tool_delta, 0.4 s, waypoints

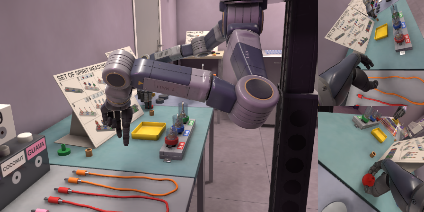R -67 430 1479, 0 100 0, -8 0 -100, 38, tips 15 19 124, 23 72 125, 7 72 125, -10 40 66, -22 39 59. L -109 314 774, 0 100 -1, 27 0 -96, 46, tips 15 -16 124, 24 -77 125, 6 -77 125, -10 -40 66, -22 -39 60. Base. Camera 447, -1 28 96, 100 4 0

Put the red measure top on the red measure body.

R500501497500500500483t501517497i499491498m499492498r500500496l501500497 L500500500500500500501t500500500i500500500m500500500r500500499l500500500 B500500500
